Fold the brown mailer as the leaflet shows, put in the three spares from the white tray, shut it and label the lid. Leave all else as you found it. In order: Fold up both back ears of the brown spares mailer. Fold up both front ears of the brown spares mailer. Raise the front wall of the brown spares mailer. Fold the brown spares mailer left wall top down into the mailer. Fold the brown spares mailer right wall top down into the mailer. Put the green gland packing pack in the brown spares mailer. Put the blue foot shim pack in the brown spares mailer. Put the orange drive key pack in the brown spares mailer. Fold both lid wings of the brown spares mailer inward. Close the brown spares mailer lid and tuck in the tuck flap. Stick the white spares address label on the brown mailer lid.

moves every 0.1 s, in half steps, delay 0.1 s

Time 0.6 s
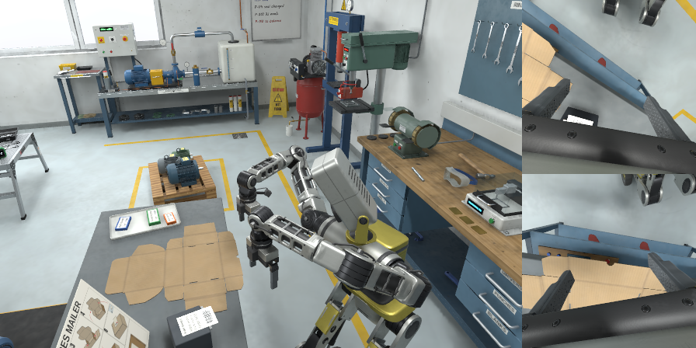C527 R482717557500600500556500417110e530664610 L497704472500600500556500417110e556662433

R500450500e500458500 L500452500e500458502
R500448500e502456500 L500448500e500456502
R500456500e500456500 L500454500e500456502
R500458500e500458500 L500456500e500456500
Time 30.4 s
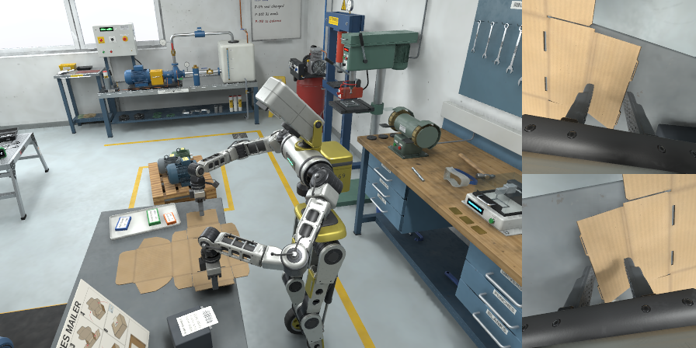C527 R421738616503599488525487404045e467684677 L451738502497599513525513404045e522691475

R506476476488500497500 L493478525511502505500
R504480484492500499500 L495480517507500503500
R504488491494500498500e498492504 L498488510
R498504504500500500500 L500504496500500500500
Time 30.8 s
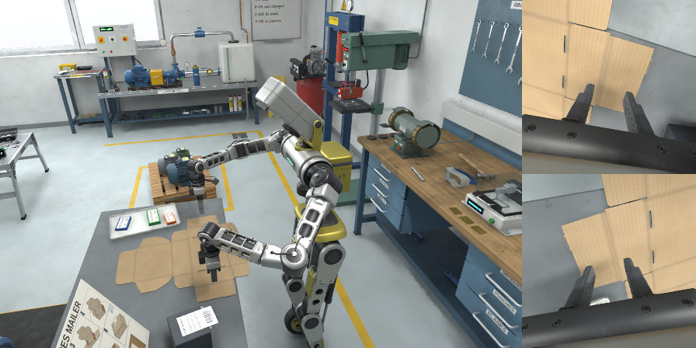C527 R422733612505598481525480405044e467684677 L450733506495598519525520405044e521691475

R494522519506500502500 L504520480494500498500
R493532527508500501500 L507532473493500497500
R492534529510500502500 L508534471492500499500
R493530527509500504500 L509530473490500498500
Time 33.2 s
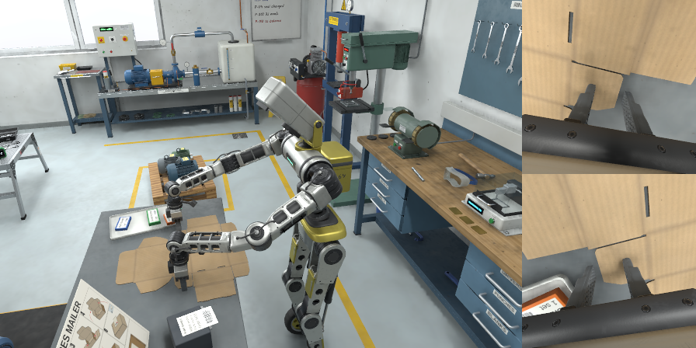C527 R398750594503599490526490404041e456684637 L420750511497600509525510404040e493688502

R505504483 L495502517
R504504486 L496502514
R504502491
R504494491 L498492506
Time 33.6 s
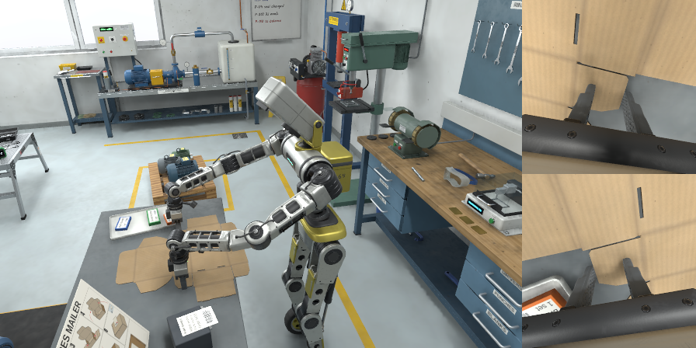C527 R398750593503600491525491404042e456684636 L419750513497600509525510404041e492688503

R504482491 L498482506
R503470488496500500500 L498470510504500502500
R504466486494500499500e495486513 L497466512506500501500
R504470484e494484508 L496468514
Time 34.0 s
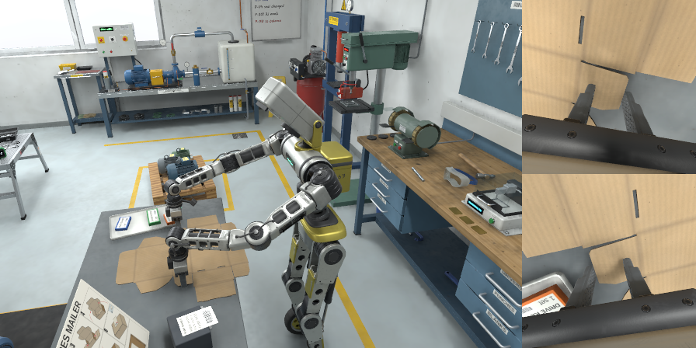C527 R398746592502600490525490404042e456683638 L419746513497599510525510404041e493688502

R504476486 L496476514504500502500
R501496498493498497500 L499496502506500502500
R498516510488500497500 L503518488510500502500
R496532516490500498500 L505532483510500502500
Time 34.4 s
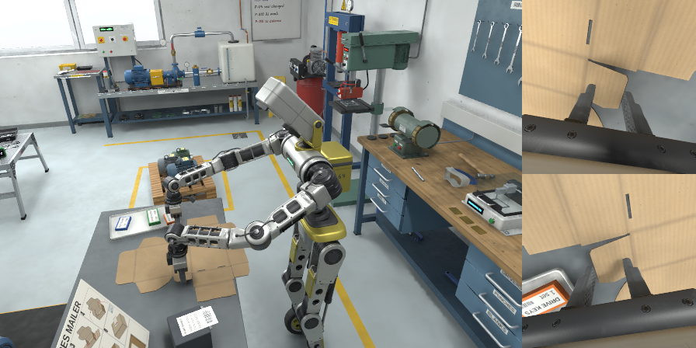C527 R398744592504599487526486404041e455681639 L419743513496599513525513404040e493686501

R495534517492500499500 L505534483509500504500
R498522510494500498500 L502522490
R500508504 L502508496
L499500502500500500500
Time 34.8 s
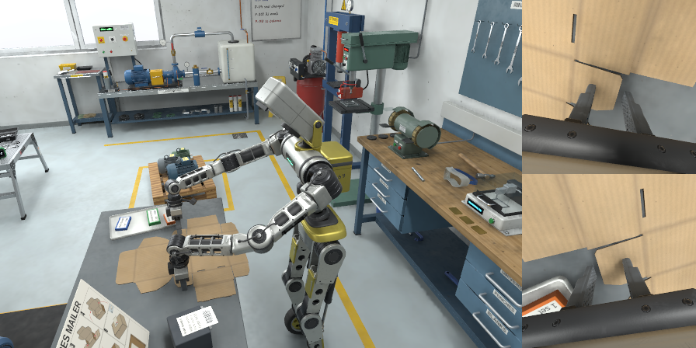C527 R398749594505598482525481405041e456684641 L420749510495598518525519405040e495689499

L500500500
hold
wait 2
R501500492498500499500 L498500510502500501500
R503500484494500499500 L494500519506500501500
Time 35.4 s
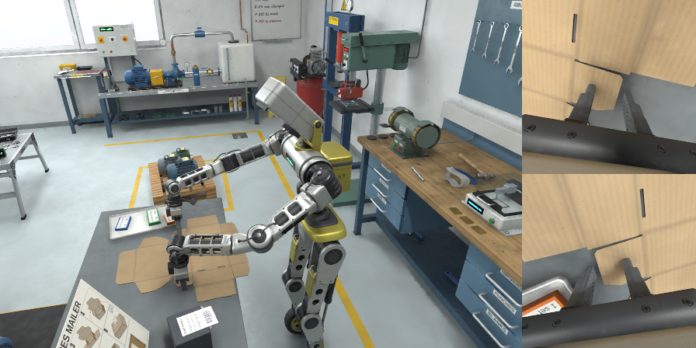C527 R398749594505598482525481405041e456684640 L420749511495598518525519405040e495689500

R504490484482500497500 L495490517518500503500e505496493
R505478489471500492500 L498478510529500508500
R505470483465500490500 L496470516535500510500
R506466476469500491500 L495466522531500509500
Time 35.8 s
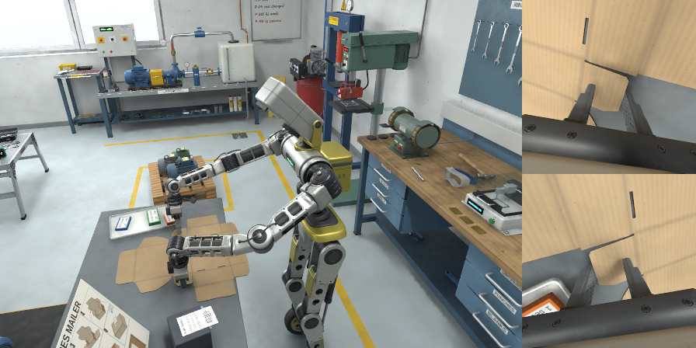C527 R398747592508595470524469408042e457685643 L419747513492595530525531408041e495689498

R509468469481498494500 L491468531519502506500
R510470465494498498500 L492470534504500502500
R512470457504500502500 L489472541496500498500
R514476452507500503500 L487476547493500497500
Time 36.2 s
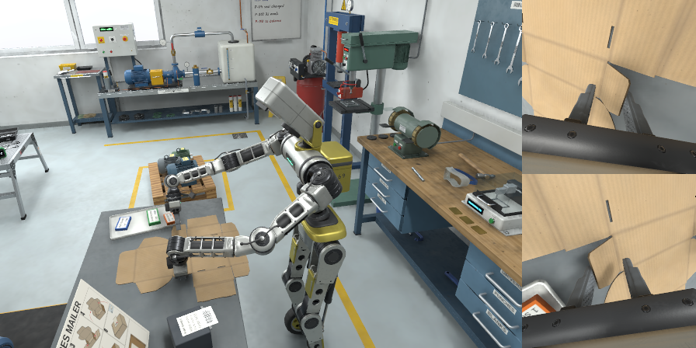C527 R399740587512590458523456413041e457685644 L418740518489590542523544413040e496689497

R516484448508500501500 L485484550492500499500
R516492448508500501500 L486492553492500499500
R514502447509500504500 L486504553493500497500
R513514449509500504500 L487514551491500496500
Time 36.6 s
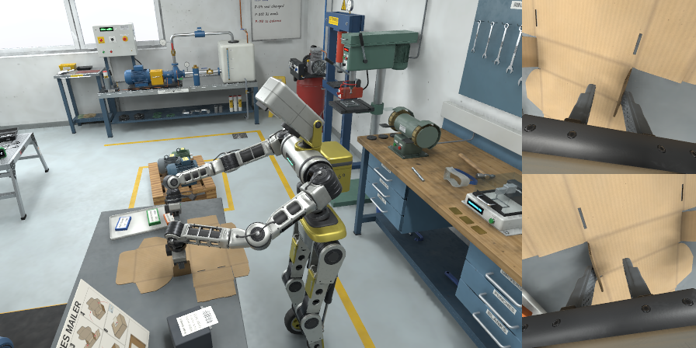C527 R403736576510592463524462411041e456683638 L415736529490593537524538411040e492687502

R513528455508500501500 L487526545490500498500
R512538462508500501500 L488536538492500499500
R507544473 L492544529
R505542483 L494542519
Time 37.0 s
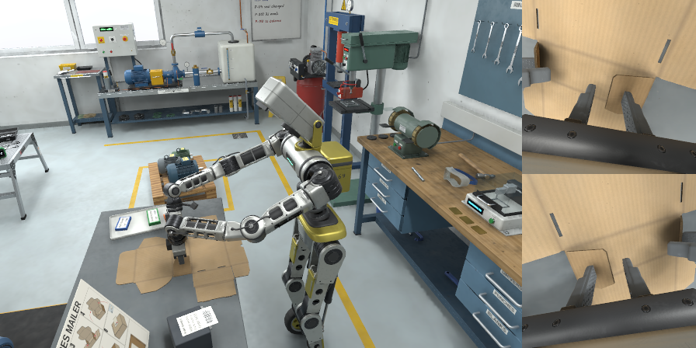C527 R405741566508595470524469408041e457683627 L412741539492595530525531408040e488687512

R503526493 L499528508
R502510496
hold
R500500500 L500502500
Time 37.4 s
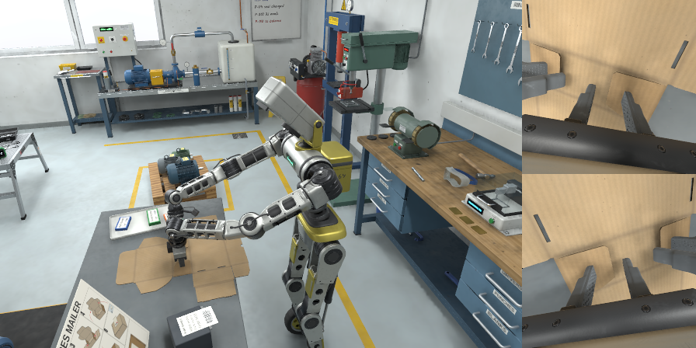C527 R406747564508595470525469408041e458684623 L412746541492595530524531408040e487687515

R497476512 L503478488
R493450527500500500500 L508450471500500500500
R487448545506500502500e480478546 L513446453492500499500
R485462555514500504500 L516462446486500496500
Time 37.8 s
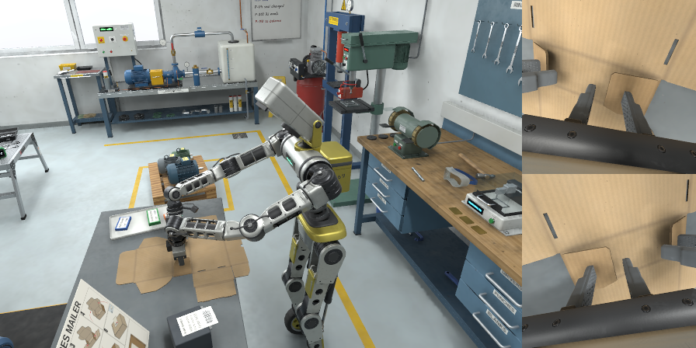C527 R405742567508595471525470408041e457683628 L412741538492595529524530408040e488687511

R483482560518500503500 L516482442483500493500
R486490559517500505500 L518490442483500495500e506486470
R509466550514500504500 L534466462486500496500
R539440541510500502500 L555440484491500496500
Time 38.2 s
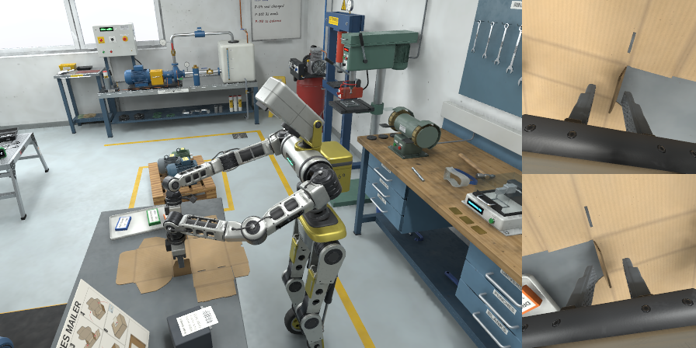C527 R402736579505598482525481405041e455679635 L416736526495598518525519405040e490684504

R569452542506500501500 L581452500494500498500
R588482548504500500500 L600482506496500498500
R596498550 L610498508
R599498549503500499500 L610500508499500497500
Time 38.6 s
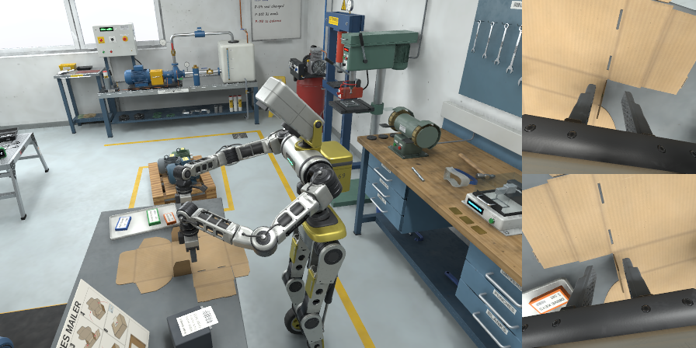C527 R415727589503599488526487404041e456681653 L432727524496599512526513404040e500688491

R598498550e531508581 L611500506e567518450
R598500550e532502577 L609500505499500497500e567500446
R598506550501500498500 L608504507e566490448
R593516548503500499500 L606516506499500497500e566496457
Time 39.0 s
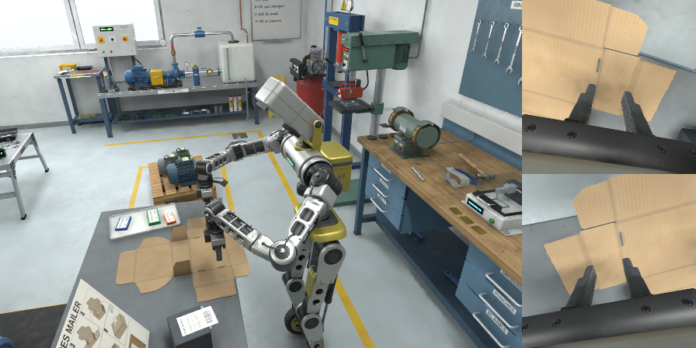C527 R436727600502599489526489404041e463683671 L456727525496599511526511404040e515691479

R574544545 L589544501
R555568539 L567568496
R530550521 L536550496
R510516507
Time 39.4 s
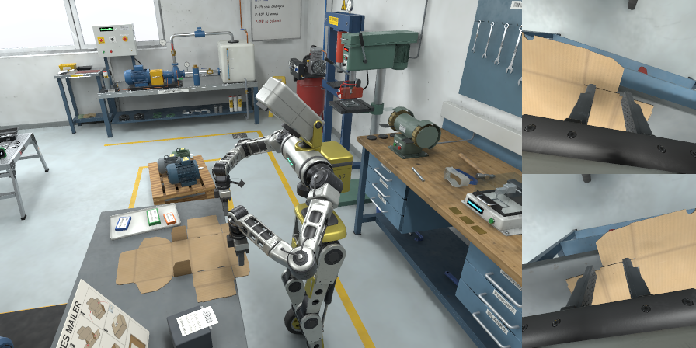C527 R452736609502599490525490404041e472685684 L475735525497599510526511404040e529693472

hold
L500500500
R500508500 L500508500
R501542498 L502542496
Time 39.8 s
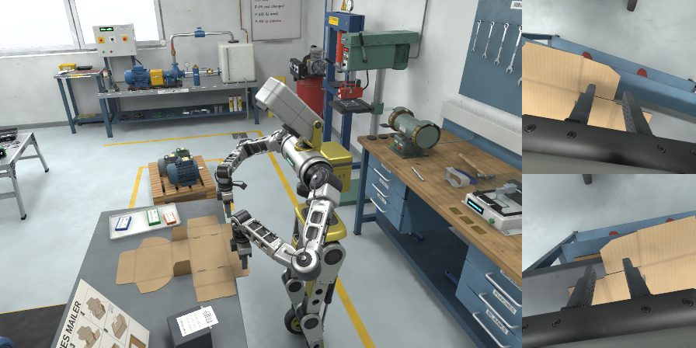C527 R454738610503599490526490404041e473686685 L476738525497599510526511404040e531693471

R501574498 L503574497
R502564496 L501564498
R502532494 L498534504
R504510491 L498510510
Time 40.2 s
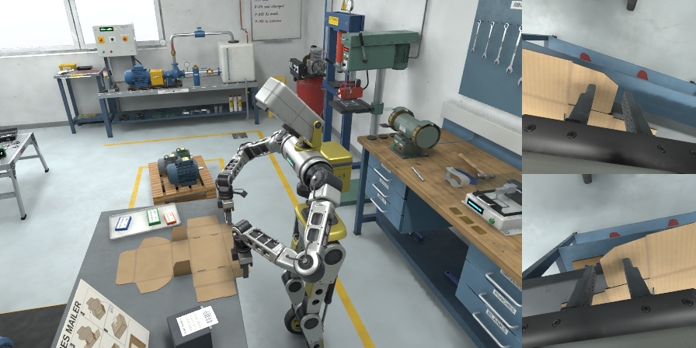C527 R454749610503599490526490404041e475690684 L476749525498599510526511404040e533696473

R503502488 L496502514
R503500488 L495498513
R502498490 L496498509
R501498492 L499498506
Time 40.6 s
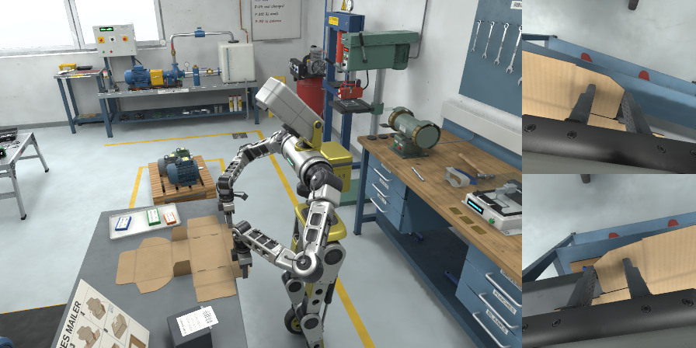C527 R454751608503599490526490404041e474692682 L476750527497599510526511404040e532698474

L499498506
R502490494 L499490506
R502478494 L499480508
R503470493496498498500 L498470510504502502500
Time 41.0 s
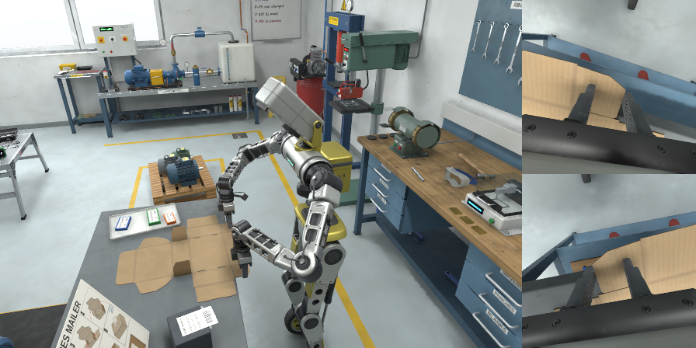C527 R454750607503600491525491404042e474692681 L476750527498600509526510404041e531698474

R503468488494498498500 L497468512506502502500
R504470486 L497470512
R503478488496500500500 L497478512
R500498500494500499500 L500498500506500501500
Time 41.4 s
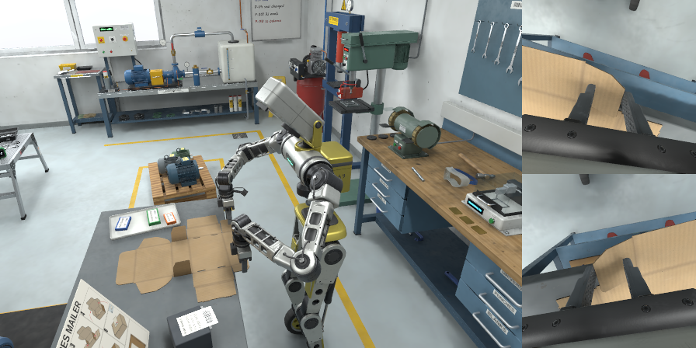C527 R455744606503599490526489404041e473690681 L475744528497599511525511404040e530696474

R496518514490500498500 L505518489510500502500
R497532518491500496500 L505532483510500502500
R497534516491500496500 L505534483507500503500
R498522510 L503522488506500502500
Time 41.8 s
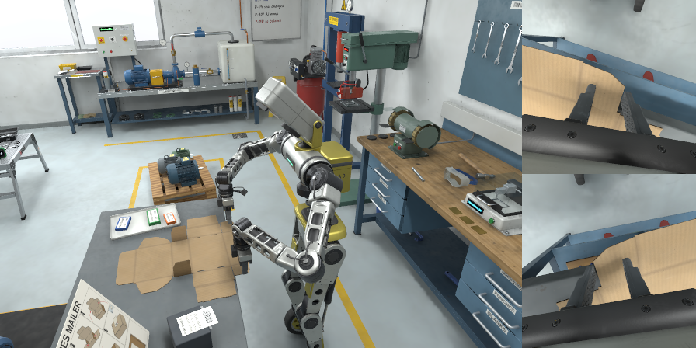C527 R454746608504599484526484405041e476690685 L476746527496599516525516405040e534696472

R498508504
L500500500
hold
R501500498
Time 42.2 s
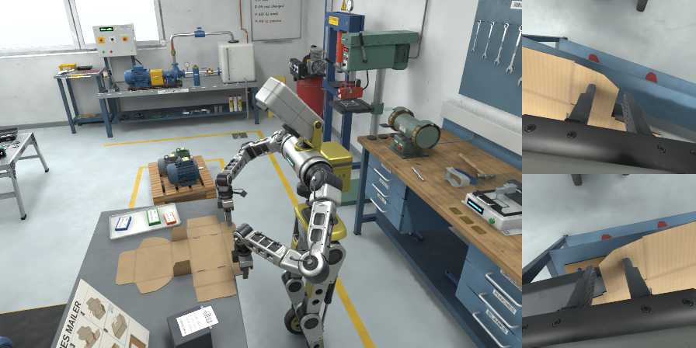C527 R454749609505598482526481405041e477690686 L476749525495598518525519405040e537696471

R504500491497500501500 L498502510502500501500
R504498484494500499500 L497500518506500501500
R504490486483500495500 L497490516518500503500
R502478490472500490500 L497478512529498508500
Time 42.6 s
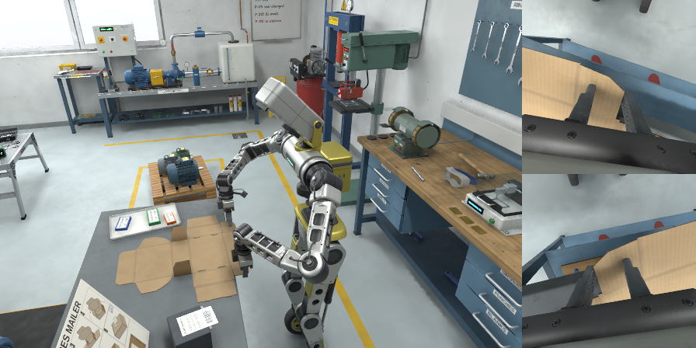C527 R454749607506597478526478406041e477690686 L476749527495597522525523406041e536697472

R504470486465500490500e519478532 L496470514533500510500
R507466479468500493500 L495466522531500509500
R507466473482500497500 L491466527
R509470469496500498500 L490468533
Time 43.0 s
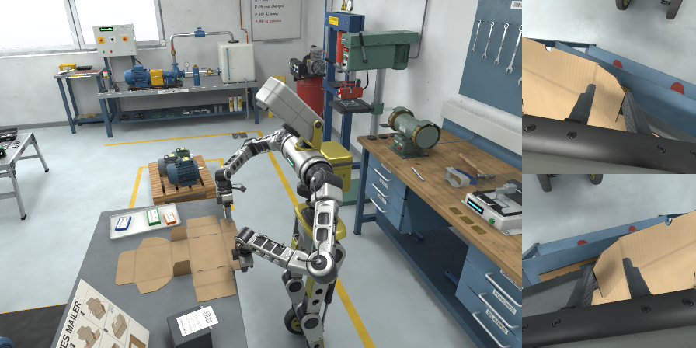C527 R455742604511590458524456413041e481687692 L475743530489590542524543413040e542694469

R510472461504500500500 L487472540496500500500
R511476453508500501500 L487476547492500499500
R513484449509500504500 L485482550492500499500
R515492450509500504500 L487492551493500497500
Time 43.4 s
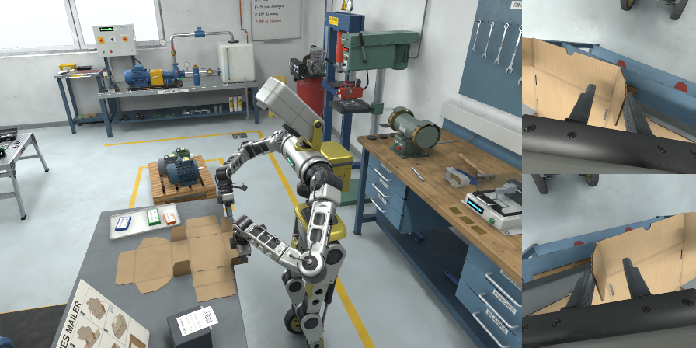C527 R457737595511591461524460412041e476689686 L473737539489591539524540412040e535696472

R516504448508500501500 L487504551491500496500
R513514449508500501500 L485516550490500498500
R513528455507500503500 L487528547492500499500
R512536462507500503500 L490536539493500497500
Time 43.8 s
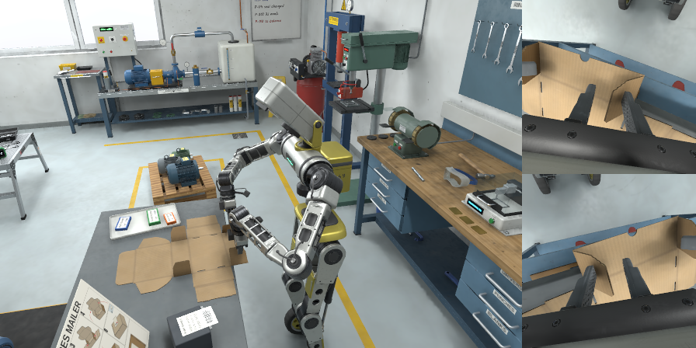C527 R460738584509594467525466409041e470693674 L470738550491594532525534409040e524701480

R508542471 L493542527
R506542481 L494542519
R503526493500500500500 L498526510e500504504
R501508498
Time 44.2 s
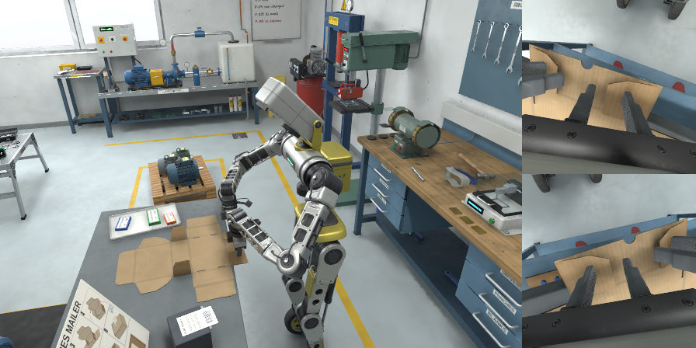C527 R462747579508595470525469408041e469698667 L468747556492595530525531408040e520705486

R501504498 L499502502
R500498500 L501498498
R496474514 L504472486
R492450529500500500500 L508448471500500500500
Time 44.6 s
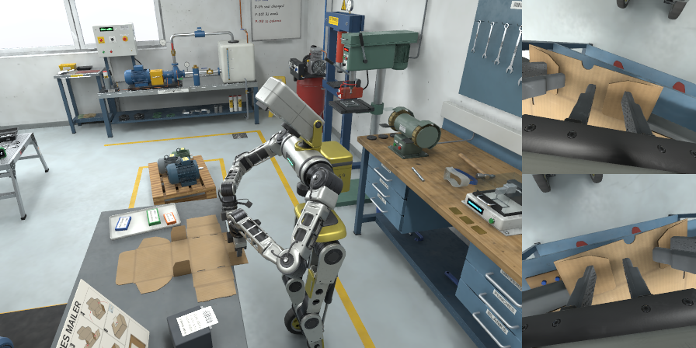C527 R462746579508595470525469408040e469698666 L468746556492595530525531408040e520704486

R487448545507500503500 L512448457492500499500
R484462554514500504500 L514464447484500496500
R482482558518500503500 L516482442483500495500
R485496556517500505490 L516496442482500497490
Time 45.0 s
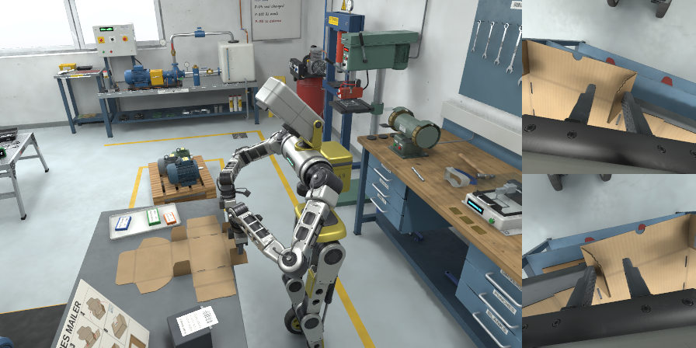C527 R459737589506597477525476406041e468692672 L471737546494597523526524406040e521699481

R490508535513500516500 L509508463482500507500
R495514513505502528500 L501514487481498520500
R499516502504502532500 L498516499480498526500
R498514499503504534500e503506499 L497514501482498527500
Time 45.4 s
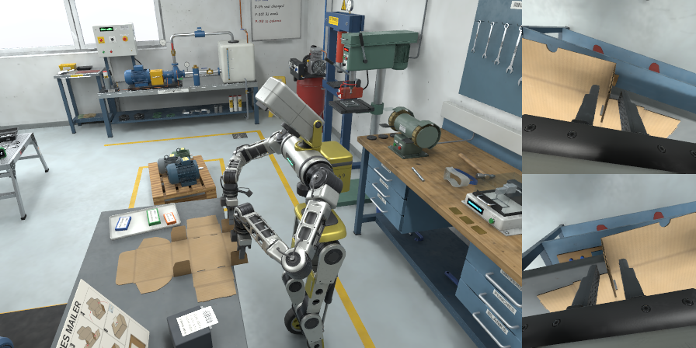C527 R457738595491598484527487405031e469690675 L472738539485598509525512404030e524697478

R498514499501504533500 L497512501482498527500
R498512499501502533500 L500512500480496526500
R500512500504502532500 L500512500480496526500
R499510497503502529500 L498512499483498525500
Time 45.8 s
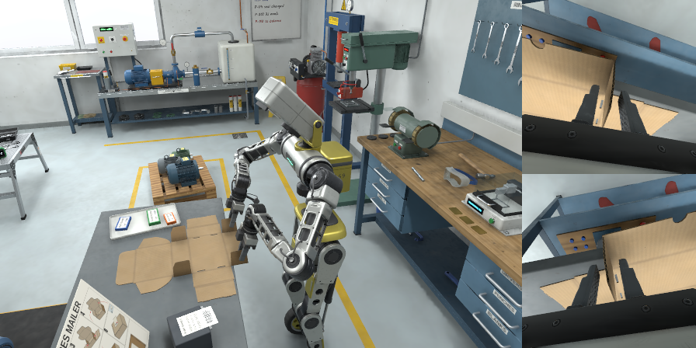C527 R457741595467593487527496404031e471693675 L472741539465594494526504403030e525700479

R501508498500502520500 L500508500489500515500
R500502500
L500500500499500502500
R500500500501500498469 L500500500500500500470
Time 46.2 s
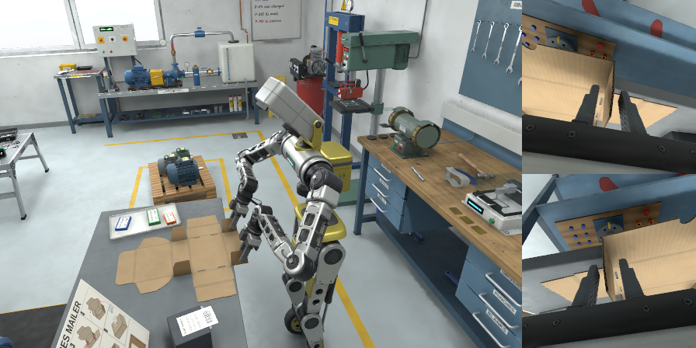C527 R457742595456589488526499403031e472696673 L472742539456589488526500403030e526702481

hold
hold
hold
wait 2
R493498501505500487500 L495498496504500486500
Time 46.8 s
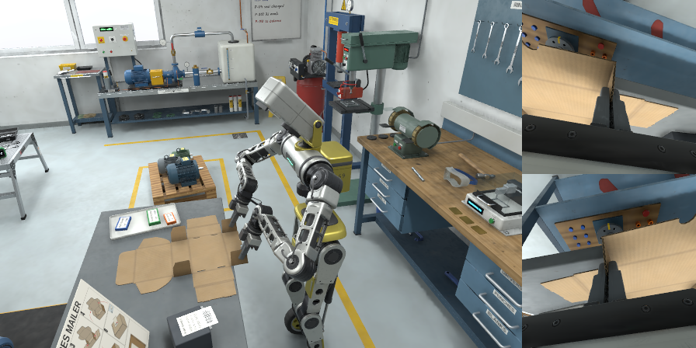C527 R457742595457589488526499404002e472696673 L472742539456589489526500403002e526702481

R487494499510500472500 L490494493506500470500
R483492499513500464500 L485492494508500462500
R485494500513500464500 L487494495509498463500e462484508
R486496498511500463500 L488494493509498463500
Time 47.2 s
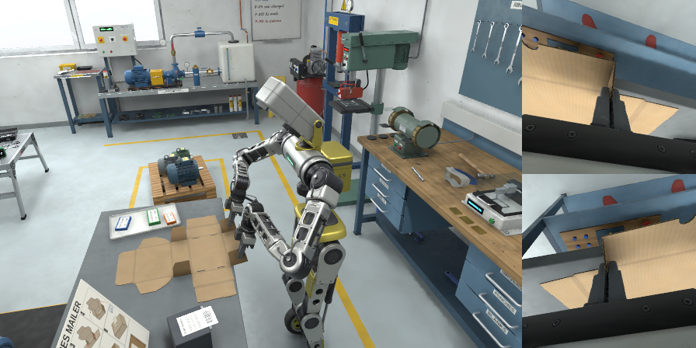C527 R455741594472596492526499404002e469693671 L470741539472596493526500403002e522700481

R486496498512500462500 L488496493508500460500
R484498497514500462500 L485496494508500460500
R484498497513500464500e480486465 L485498494509500463500e463482515
R484500497511500463500 L485500494509500463500e460472511
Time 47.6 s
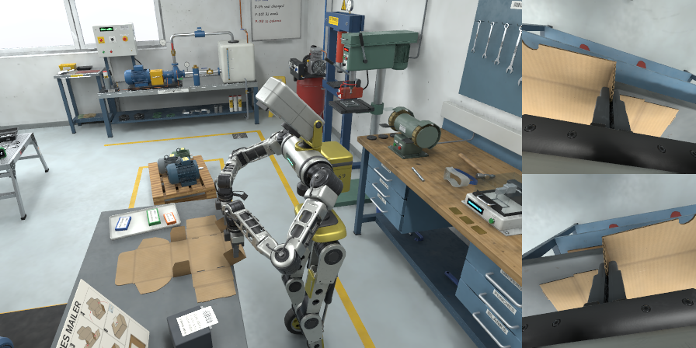C527 R452739594499600499527499404002e464691665 L467739538498600500526500404002e514698484

R486502498510500467500 L487502495508500466500e464470508
R496506500504500491500 L497504497502500490500e485476494
R507510505497500518500 L509508499493500517500
R512514507493500532500 L514512502489502530500
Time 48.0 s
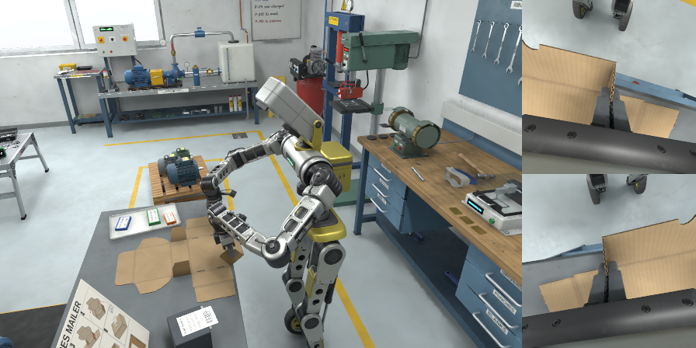C527 R450738593518598504526499404002e461689659 L465738537517598505527501404002e508692485

R514514508492500534500 L516512503489502532500
R515512506492500534500 L517512501490500533500
R515510506494500530528 L515508500492500529528
R509506504497500518500 L511506500495502517500
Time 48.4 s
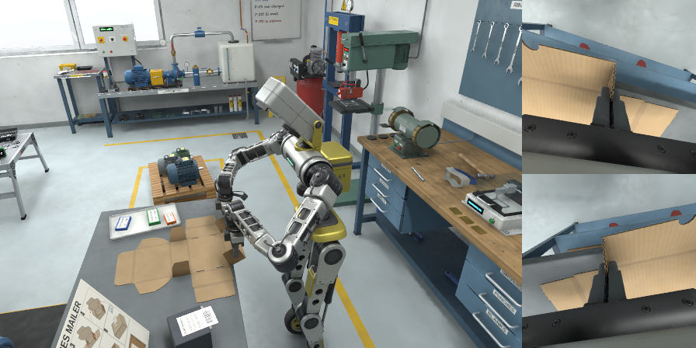C527 R453739594491600497526499404002e465691667 L468739538491600498527501404002e514693481

R504502502
R500500500500500500500
R500492500 L500492500
R499454502 L500454500
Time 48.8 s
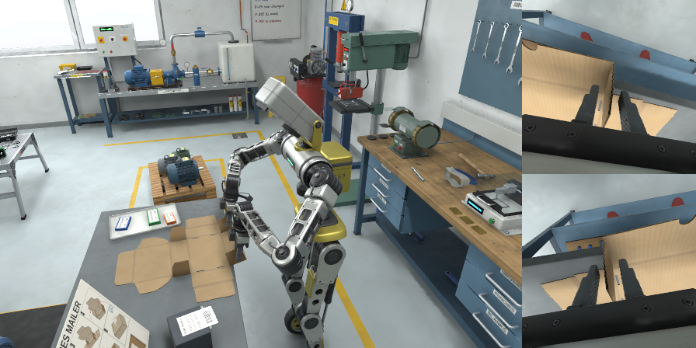C527 R454740594483598495526500404030e466691669 L469740538483598496526500403030e516694479

R493420506499500497510 L497420492501500498510e481464490
R469432526498500490500 L487430460507500494500
R444464550495498481500 L477462427513500486500
R428488563494498478500 L471488409516500483500
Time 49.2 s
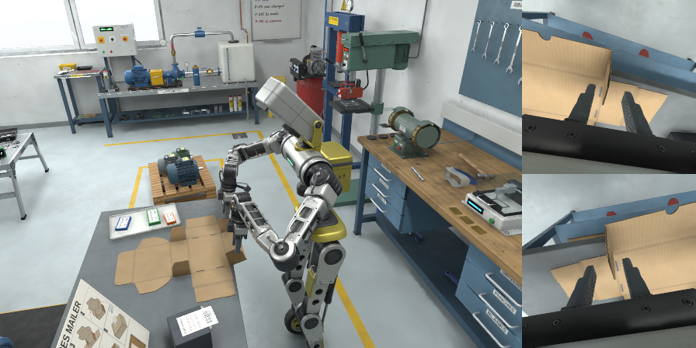C527 R451728597486599494526498404040e464686671 L468727535485599498526502403040e515687476

R422504565494500478504 L468504406517500486504
R424526561496500485500 L469526409511500489500
R426544557497500492500e510494517 L469544411507500494500
R429556555 L466556416
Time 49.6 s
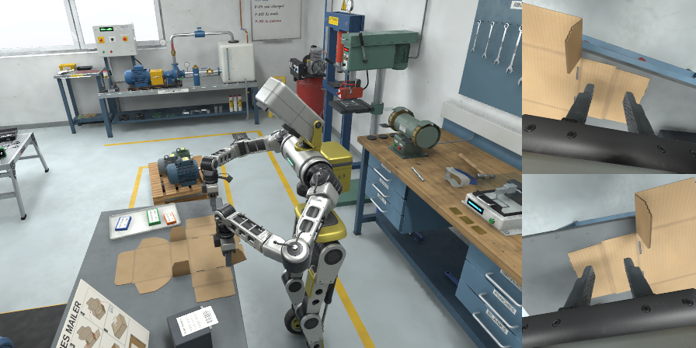C527 R435728610501599490526490404044e468682680 L461728515496600509526510404044e523683470

R433564550 L468564421
R448578535502500501500 L472578443
R464582519 L478584465
R482556507 L489556485
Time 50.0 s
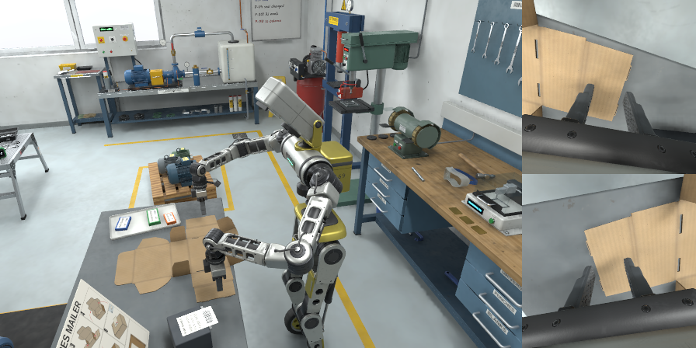C527 R421742621503599489526489404044e469684680 L454742499497599511526511404044e524685470

hold
hold
hold
R497506497 L495506502
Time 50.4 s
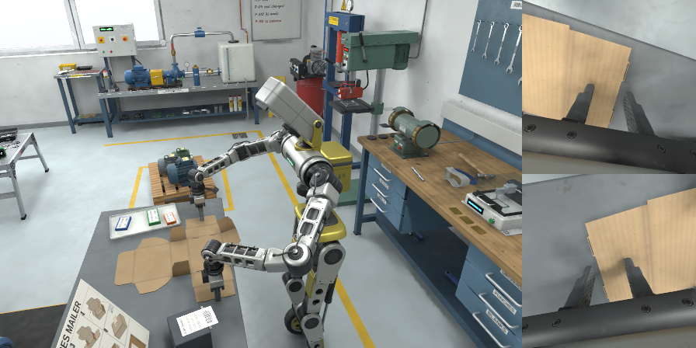C527 R419749622503599490526489404044e469686678 L453749497497599510526511404044e524688472

R492510492 L491512505
R495508491 L492508509
R498504490 L494504508
R500504489 L493504510
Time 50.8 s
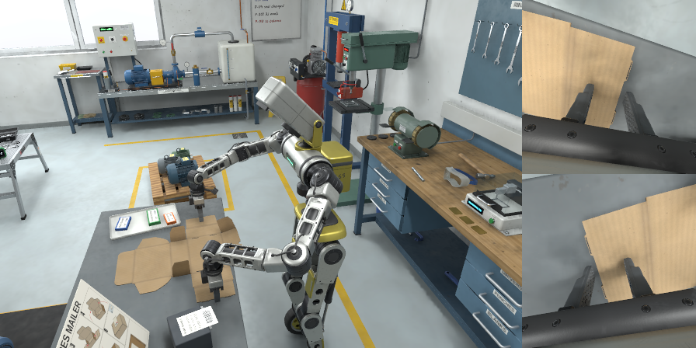C527 R418750621503599490526490404045e468687676 L452750497497599510526510404045e523688473

R501504487498498499500 L495502513
R502504490
R501502492
R501498492 L498498504
